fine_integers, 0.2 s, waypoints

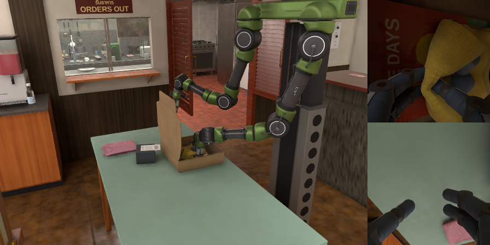R 350 -672 185, 24 0 -97, 26 96 6, 37, tips 0 -27 146, 12 27 147, -12 27 147. L 393 -245 53, 0 -41 -91, -4 -91 41, 0, tips 0 8 144, 12 -9 147, -12 -7 146. Base. Camera 1082 1131 805, -38 -86 -34, -91 42 -2
35018,-67239,18535,3930,28751,434,3708,0,-2743,14553,1151,2690,14687,-1152,2659,14679,39258,-24534,5278,27138,-495,67,0,0,797,14418,1152,-881,14679,-1151,-659,14625,0,0,0

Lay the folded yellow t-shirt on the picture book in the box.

35018,-67228,18519,3930,28752,433,3733,0,-2728,14553,1152,2722,14694,-1151,2691,14686,39246,-24685,5598,26191,-460,5,0,0,-1689,12926,1152,1427,13446,-1152,1473,13542,-9,-8,1
